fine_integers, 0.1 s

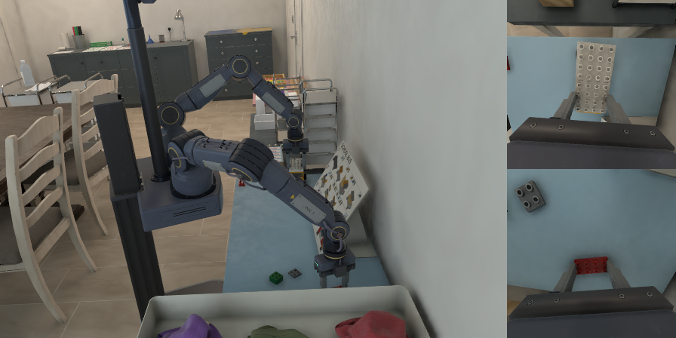R 379 -572 20, 0 0 -100, 100 -6 0, 57. L 559 102 115, 3 7 -100, 91 -41 0, 57. Base. Camera -108 -1428 883, 26 87 -42, 94 -32 -7
37883,-57206,1950,22835,21539,63,5666,55886,10166,11462,-25981,-16865,-907,5675,0,0,0

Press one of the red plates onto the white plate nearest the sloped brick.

37972,-57184,1961,22830,21549,40,4548,55756,10255,9684,-25920,-16837,-841,4570,1,-1,0
